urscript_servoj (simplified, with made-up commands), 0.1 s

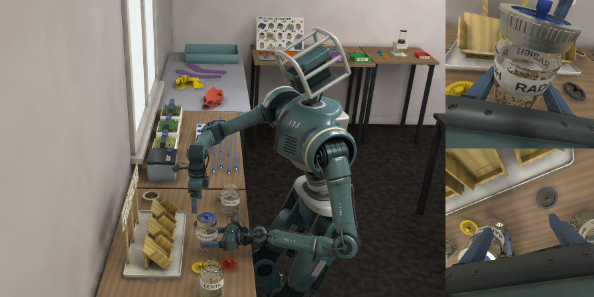R joints 68 9 -71 83 -114 101 90, 469 7 155, 0 1 -100, -39 -92 -1, 96. L joints -5 34 -34 110 -16 -13 -137, 457 114 67, 84 -48 -25, -50 -87 1, 76. Torso joints 427. Base. Camera 848 1614 1193, -26 -86 -44, -96 27 2
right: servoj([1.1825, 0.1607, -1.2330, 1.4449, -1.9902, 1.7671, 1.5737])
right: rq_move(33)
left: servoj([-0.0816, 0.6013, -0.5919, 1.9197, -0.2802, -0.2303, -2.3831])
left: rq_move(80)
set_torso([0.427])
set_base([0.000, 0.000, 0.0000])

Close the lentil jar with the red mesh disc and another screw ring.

right: servoj([1.1386, 0.3655, -1.2384, 1.6707, -1.9587, 1.7679, 1.7605])
left: servoj([0.0216, 0.6574, -0.5971, 2.0074, -0.0330, -0.3629, -2.3123])
left: rq_move(102)
